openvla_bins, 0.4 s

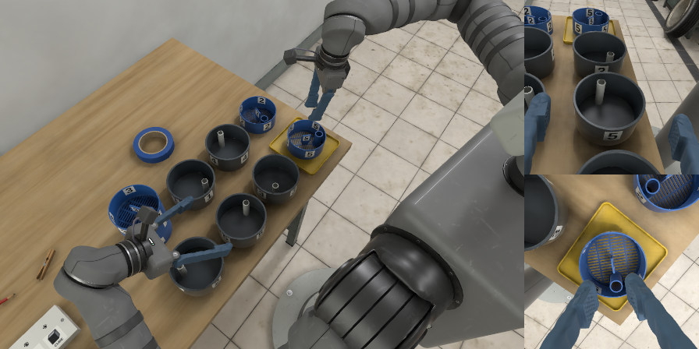R 133 -169 905, -12 52 85, -14 -85 50, 30. L -120 110 753, 65 -21 73, 64 66 -38, 124. Camera 845, 3 -52 -86

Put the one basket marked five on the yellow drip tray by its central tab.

128 127 125 128 128 128 62 127 128 125 128 128 128 255
